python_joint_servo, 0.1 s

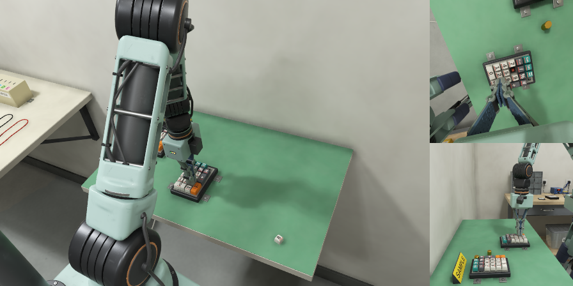R joints -5 33 24 123 -28 28 -47, 392 172 56, 1 0 -100, 99 12 1, 0. Torso joints 430. Base. Camera -106 -338 847, 57 46 -69, 55 -83 -10
arm.servo_j([-0.081, 0.581, 0.422, 2.149, -0.497, 0.495, -0.812])
arm.gripper.move(0.000)
torso.move(0.430)
base.move(0.000, 0.000, 0.000)

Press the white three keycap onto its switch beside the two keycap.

arm.servo_j([-0.105, 0.619, 0.394, 2.140, -0.520, 0.467, -0.793])
